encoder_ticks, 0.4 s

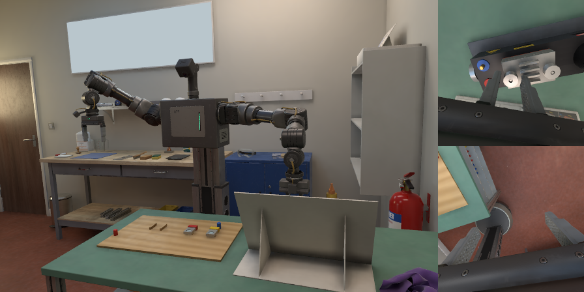R joints 142 46 -130 115 -76 31 150, 454 -365 390, 0 0 -100, 0 -100 0, 110. L joints 79 72 -93 71 -76 1 90, 440 646 119, 0 0 -100, -1 100 0, 34. Torso joints 864. Base. Camera 1692 899 557, -90 -41 -14, -41 91 -4
3658,2568,567,3354,1180,2395,3759,110,2949,2864,987,2856,1182,2059,3074,34,864,0,0,2048

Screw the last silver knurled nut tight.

3656,2569,567,3356,1182,2393,3760,110,2903,2867,1053,2854,1169,2041,3719,34,866,0,0,2048
